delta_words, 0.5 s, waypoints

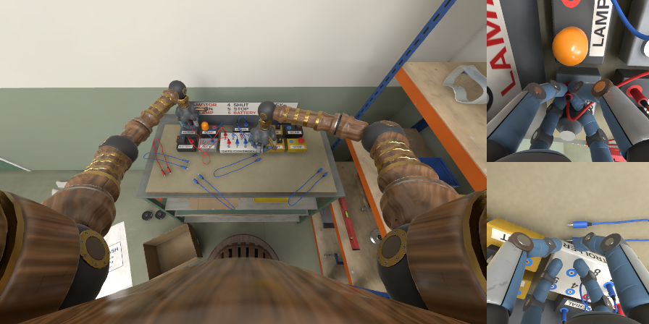R 101 819 562, 0 100 1, -94 -1 35, 34, tips 0 -26 178, 26 0 179, 0 27 178, -26 0 179. L -316 833 745, 0 100 10, 71 7 -70, 6, tips 0 14 179, 11 -4 179, -1 -12 181, -15 2 179. Base. Head 0 60. Camera 919, 0 87 50, 100 0 0

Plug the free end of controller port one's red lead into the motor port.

R down 1 open 1t500501500i500500499m500499500r501499499 L up 2 away 1 tipaway 0 open 9t500506500i506501500m500494500r495500500 B500500500 E501500
